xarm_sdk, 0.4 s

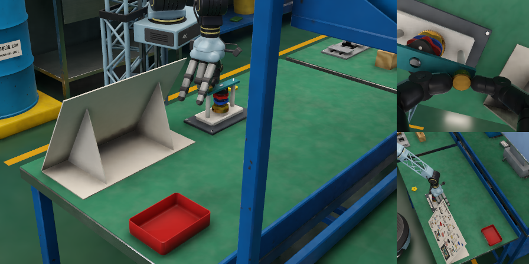R 496 -478 976, 0 -3 -100, 3 -100 3, 21, tips 0 -25 158, 30 124 158, 0 20 159, -30 123 158. Base. Camera 1173 -1846 1640, -41 78 -47, 88 47 2
arm.set_servo_cartesian([496.4, -478.4, 976.4, 178.5, -0.2, 1.9])
arm.set_gripper_position(119)
arm.move_thumb(0.0, -25.0, 157.6)
arm.move_index(30.3, 123.8, 157.9)
arm.move_middle(0.0, 19.7, 159.5)
arm.move_ring(-30.3, 123.4, 158.2)
base.move(0.0, 0.0, 0.0)

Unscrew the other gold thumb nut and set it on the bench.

arm.set_servo_cartesian([498.1, -479.6, 975.5, 178.5, -0.1, 41.1])
arm.set_gripper_position(24)
arm.move_thumb(0.0, -15.4, 154.0)
arm.move_index(30.3, 109.8, 168.7)
arm.move_middle(0.0, 6.5, 153.5)
arm.move_ring(-30.3, 110.2, 168.6)
base.move(0.0, -0.1, 0.0)
